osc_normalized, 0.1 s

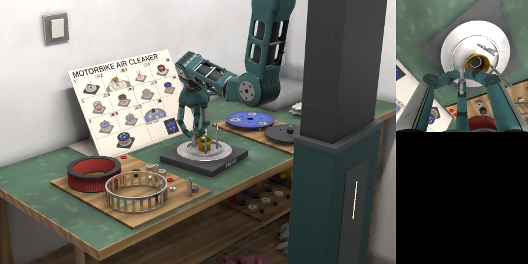R 418 -90 883, 0 0 -100, -51 86 0, 12, tips 0 -14 153, 12 7 153, -13 8 153. Base. Camera -730 1197 1541, 62 -70 -36, -75 -66 0

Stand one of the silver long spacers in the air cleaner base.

[0.002, 0.002, 0.025, 0.000, 0.000, 0.000, 0.78, 0.000, -0.010, 0.001, 0.006, 0.002, 0.001, -0.006, 0.002, 0.001, 0.000, 0.000, 0.000]
